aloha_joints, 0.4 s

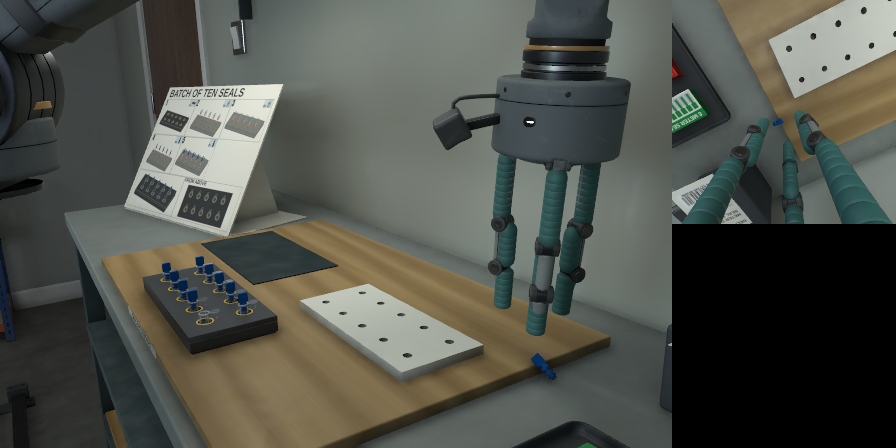R joints 24 3 49 69 -17 77 -68, 613 -247 71, -1 8 -100, -30 95 8, 44. Torso joints 762. Base. Camera 223 -592 278, 47 85 -25, 87 -49 -4
[0.410, 0.061, 0.852, 1.201, -0.301, 1.342, -1.183, 0.35, 0.762, 0.000, 0.000, 0.000]

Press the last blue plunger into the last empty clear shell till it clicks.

[0.397, 0.068, 0.885, 1.233, -0.288, 1.251, -1.147, 0.35, 0.762, 0.000, 0.000, 0.000]
